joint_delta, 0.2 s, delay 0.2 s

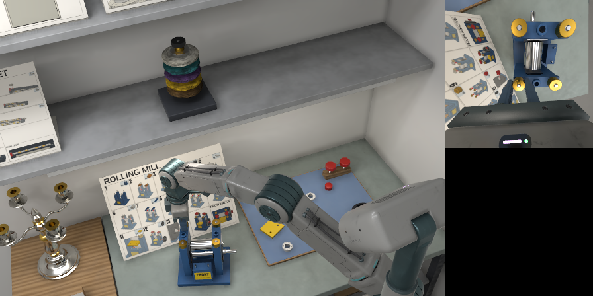R joints -44 50 -9 62 7 69 139, 562 417 180, 0 0 -100, -97 23 0, 25. Torso joints 580. Base. Camera -442 553 1417, 71 -20 -68, -33 -94 -6

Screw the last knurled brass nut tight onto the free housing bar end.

R500500501501500499499515 B500500500
